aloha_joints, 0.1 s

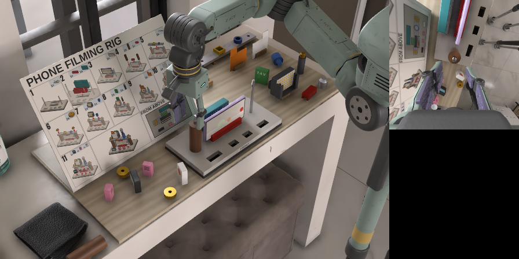R joints 11 107 -75 109 -69 100 -4, 530 311 160, 1 -4 -100, -96 -26 0, 50. Torso joints 611. Base. Camera -235 953 1039, 56 -48 -68, -65 -76 0
[0.197, 1.864, -1.307, 1.906, -1.202, 1.751, -0.062, 0.42, 0.611, 0.000, 0.000, 0.000]

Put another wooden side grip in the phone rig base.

[0.074, 1.866, -1.337, 1.834, -1.239, 1.797, -0.290, 0.41, 0.611, 0.000, 0.000, 0.000]
